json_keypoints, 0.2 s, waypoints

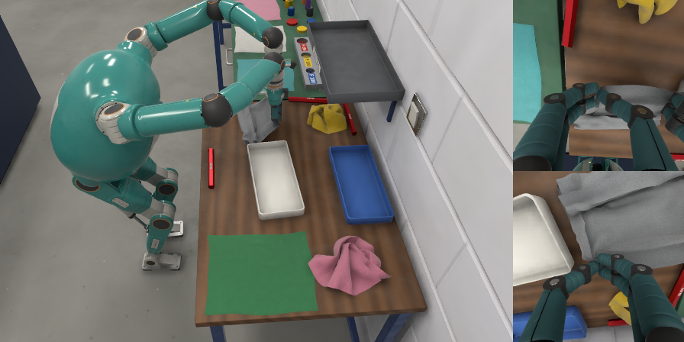R 588 -75 82, 6 -1 -100, 14 99 0, 0, tips 0 -7 144, 12 6 145, -12 6 145. L 597 63 95, 6 0 -100, 4 -100 0, 0, tips 0 6 144, 12 -7 145, -12 -7 145. Base. Camera 460 -1210 1045, 3 68 -74, 100 -6 -1
{"right": {"points": [581.1, -74.7, 202.2, 587.0, -85.4, 82.4, 589.8, -65.6, 82.5], "thumb": [0.0, -6.6, 143.5], "index": [11.5, 6.5, 145.3], "middle": [-11.5, 6.5, 145.3]}, "left": {"points": [589.7, 62.7, 215.2, 597.3, 52.7, 95.4, 596.5, 72.6, 95.3], "thumb": [0.0, 6.2, 143.6], "index": [11.5, -7.4, 145.4], "middle": [-11.5, -6.7, 145.3]}, "base": [0.0, 0.0, 0.000]}

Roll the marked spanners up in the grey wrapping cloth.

{"right": {"points": [570.2, -74.2, 213.2, 577.3, -84.8, 93.4, 579.7, -65.0, 93.5], "thumb": [0.0, -4.6, 142.9], "index": [11.5, 4.0, 144.3], "middle": [-11.5, 3.7, 144.5]}, "left": {"points": [576.7, 62.5, 227.1, 585.4, 53.4, 107.3, 584.7, 73.4, 107.4], "thumb": [0.0, 4.4, 143.3], "index": [11.5, -4.4, 144.3], "middle": [-11.5, -4.9, 144.7]}}
